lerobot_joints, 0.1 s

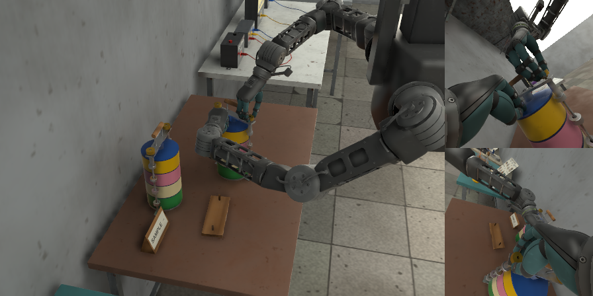R joints 78 72 -89 129 69 -49 19, 448 -190 278, 0 0 -100, 73 68 0, 19, tips 14 29 124, 24 64 125, 6 63 125, -10 42 57. L joints 45 -1 -46 56 108 -59 -83, 539 -188 237, -7 -68 -73, 7 73 -68, 0, tips 15 -46 120, 24 -49 125, 6 -50 126, -10 -41 63. Torso joints 408. Base. Camera 430 1193 1125, 7 -81 -58, -100 -8 -1
{"right_j1.pos": 77.5, "right_j2.pos": 72.2, "right_j3.pos": -88.8, "right_j4.pos": 128.7, "right_j5.pos": 69.3, "right_j6.pos": -48.6, "right_j7.pos": 18.5, "right_grip.pos": 20, "right_thumb_x.pos": 14.3, "right_thumb_y.pos": 29.3, "right_thumb_z.pos": 124.0, "right_index_x.pos": 24.0, "right_index_y.pos": 63.9, "right_index_z.pos": 125.4, "right_middle_x.pos": 6.2, "right_middle_y.pos": 63.5, "right_middle_z.pos": 125.3, "right_ring_x.pos": -9.8, "right_ring_y.pos": 41.5, "right_ring_z.pos": 57.0, "left_j1.pos": 45.1, "left_j2.pos": -0.9, "left_j3.pos": -46.4, "left_j4.pos": 56.2, "left_j5.pos": 108.0, "left_j6.pos": -58.9, "left_j7.pos": -82.6, "left_grip.pos": 0, "left_thumb_x.pos": 14.9, "left_thumb_y.pos": -45.6, "left_thumb_z.pos": 120.1, "left_index_x.pos": 24.1, "left_index_y.pos": -48.5, "left_index_z.pos": 125.0, "left_middle_x.pos": 6.0, "left_middle_y.pos": -50.2, "left_middle_z.pos": 125.5, "left_ring_x.pos": -10.2, "left_ring_y.pos": -40.9, "left_ring_z.pos": 62.6, "t1.pos": 407.8, "forward.pos": 0.0, "left.pos": 0.0, "turn_left.pos": 0.0}

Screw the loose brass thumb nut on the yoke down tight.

{"right_j1.pos": 77.6, "right_j2.pos": 72.3, "right_j3.pos": -88.8, "right_j4.pos": 129.2, "right_j5.pos": 69.1, "right_j6.pos": -48.8, "right_j7.pos": 18.9, "right_grip.pos": 5, "right_thumb_x.pos": 16.7, "right_thumb_y.pos": 45.5, "right_thumb_z.pos": 119.3, "right_index_x.pos": 22.7, "right_index_y.pos": 56.0, "right_index_z.pos": 123.2, "right_middle_x.pos": 5.4, "right_middle_y.pos": 54.7, "right_middle_z.pos": 122.4, "right_ring_x.pos": -9.8, "right_ring_y.pos": 41.7, "right_ring_z.pos": 56.6, "left_j1.pos": 44.4, "left_j2.pos": -0.8, "left_j3.pos": -46.9, "left_j4.pos": 55.6, "left_j5.pos": 107.4, "left_j6.pos": -58.8, "left_j7.pos": -83.0, "left_grip.pos": 0, "left_thumb_x.pos": 15.2, "left_thumb_y.pos": -41.7, "left_thumb_z.pos": 122.0, "left_index_x.pos": 23.0, "left_index_y.pos": -44.8, "left_index_z.pos": 123.6, "left_middle_x.pos": 5.5, "left_middle_y.pos": -45.0, "left_middle_z.pos": 123.7, "left_ring_x.pos": -10.2, "left_ring_y.pos": -40.8, "left_ring_z.pos": 62.0, "t1.pos": 407.2, "forward.pos": 0.0, "left.pos": -0.1, "turn_left.pos": 0.0}
